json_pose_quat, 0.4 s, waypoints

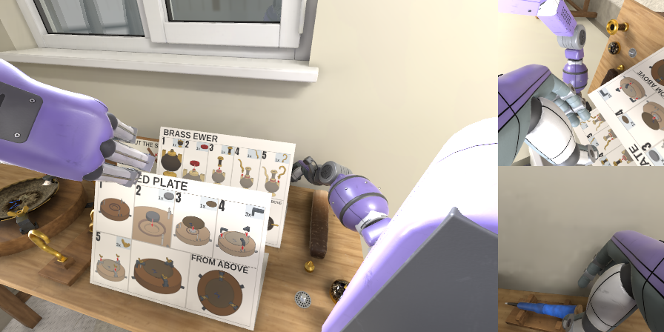R 504 -610 60, 64 36 -68, 49 -87 0, 23, tips 15 20 124, 15 73 126, 6 43 74, -10 40 66. L 396 -103 426, 57 -49 -66, 78 58 25, 32, tips 15 -24 124, 24 -70 126, 6 -71 126, -10 -40 66. Base. Head -45 35. Camera 133 -62 568, 58 -58 -57, -71 -71 0
{"right": {"position": [0.504, -0.610, 0.060], "rotation": [0.101, -0.886, -0.233, -0.387], "gripper": 0.023, "thumb": [0.015, 0.020, 0.124], "index": [0.015, 0.073, 0.126], "middle": [0.006, 0.043, 0.074], "ring": [-0.010, 0.040, 0.066]}, "left": {"position": [0.396, -0.103, 0.426], "rotation": [0.405, 0.451, 0.792, -0.076], "gripper": 0.032, "thumb": [0.015, -0.024, 0.124], "index": [0.024, -0.070, 0.126], "middle": [0.006, -0.071, 0.126], "ring": [-0.010, -0.040, 0.066]}, "base": [0.000, 0.000, 0.000], "head": [-0.786, 0.610]}

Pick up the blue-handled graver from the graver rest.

{"right": {"position": [0.518, -0.601, 0.027], "rotation": [0.102, -0.887, -0.238, -0.383], "thumb": [0.015, 0.021, 0.124], "ring": [-0.010, 0.040, 0.065]}, "left": {"thumb": [0.015, -0.023, 0.125], "ring": [-0.010, -0.040, 0.067]}, "head": [-0.784, 0.610]}
